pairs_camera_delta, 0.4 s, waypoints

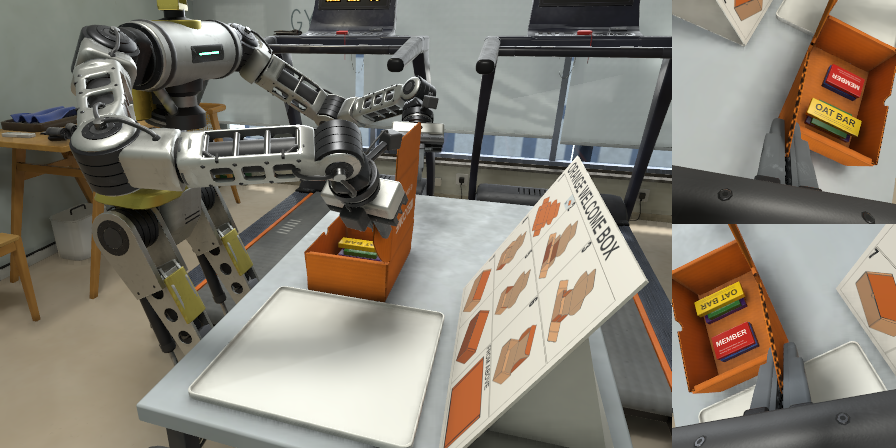R 73 8 792, 34 48 81, 85 22 -48, 2. L 167 -98 1043, -9 94 -34, -99 -6 9, 2. Base. Camera 1219, -1 -93 -38

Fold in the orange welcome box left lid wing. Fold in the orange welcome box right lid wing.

R: position x=-15 y=-4 z=+9 rotation rx=-0.5 ry=+16.3 rz=+4.8 grip=-2 | L: position x=-18 y=+0 z=+1 rotation rx=+0.0 ry=-15.1 rz=-7.7 grip=-2 | base forward=+0 left=+0 turn_left=+0.0
